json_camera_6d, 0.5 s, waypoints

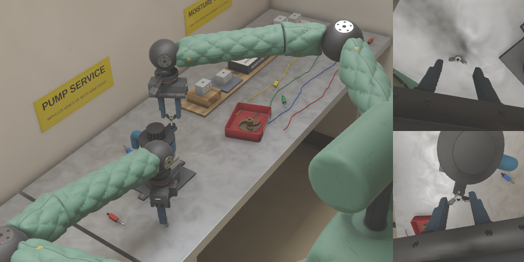R -79 -53 1701, 6 80 60, -98 -5 17, 37. L -91 234 1597, 6 80 60, 11 -60 79, 54. Camera 1199, -6 -80 -60
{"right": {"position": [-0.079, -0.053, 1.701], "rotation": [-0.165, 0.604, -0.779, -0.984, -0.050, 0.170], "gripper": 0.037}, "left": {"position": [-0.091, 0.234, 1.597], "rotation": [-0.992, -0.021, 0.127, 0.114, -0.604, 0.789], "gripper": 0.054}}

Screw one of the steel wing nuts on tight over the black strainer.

{"right": {"position": [-0.079, -0.047, 1.705], "rotation": [-0.165, 0.604, -0.779, -0.984, -0.050, 0.170], "gripper": 0.027}, "left": {"position": [-0.091, 0.234, 1.597], "rotation": [-0.992, -0.022, 0.127, 0.115, -0.604, 0.789], "gripper": 0.054}}
